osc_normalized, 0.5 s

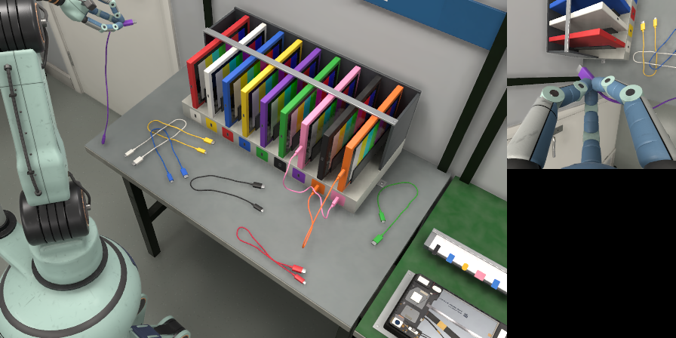R 441 293 398, 62 -39 -68, -57 37 -73, 0, tips 0 -6 147, 8 4 147, -7 4 148. Base. Camera -226 -678 1205, 48 38 -79, 61 -79 -1

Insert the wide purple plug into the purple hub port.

[-0.010, -0.152, 0.096, -0.001, 0.000, -0.027, 1.00, 0.000, 0.000, 0.000, 0.000, 0.000, 0.000, 0.000, 0.000, 0.000, 0.000, 0.000, 0.000]
